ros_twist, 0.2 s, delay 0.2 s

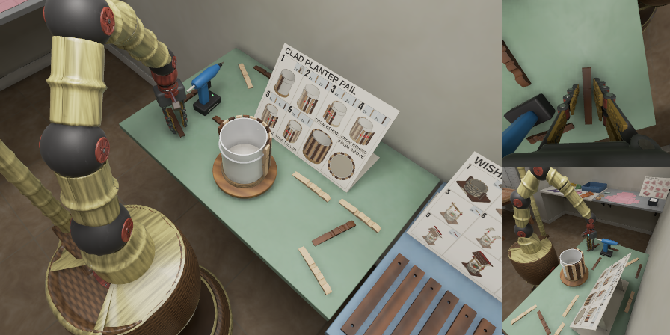R 445 290 27, 0 -1 -100, -94 33 0, 32. Base. Camera 23 -472 1001, 40 38 -83, 69 -72 0

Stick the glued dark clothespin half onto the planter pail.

twist: {linear: {x: 0.000, y: 0.000, z: 0.000}, angular: {x: 0.00, y: 0.00, z: 0.00}}
gripper: {position: 0.015}
cmd_vel: {linear: {x: 0.000, y: 0.000}, angular: {z: 0.00}}
